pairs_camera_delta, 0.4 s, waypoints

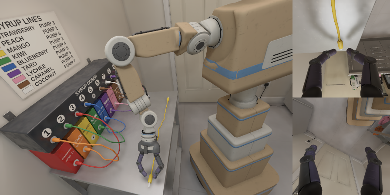R 750 -425 870, 22 79 57, -94 32 -8, 126, tips 0 -74 146, 0 74 147. L 14 316 555, 3 100 7, 93 0 -36, 26, tips 0 22 145, 0 -20 146. Base. Camera 609, -22 -79 -57

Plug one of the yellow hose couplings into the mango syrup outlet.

R: position x=+0 y=+0 z=+0 rotation rx=+0.1 ry=+0.0 rz=+0.0 | L: position x=+2 y=+16 z=+12 rotation rx=+2.8 ry=+0.0 rz=-1.0 grip=-9 thumb thumb_x=+0 thumb_y=-6 thumb_z=+0 index index_x=+0 index_y=+8 index_z=-2
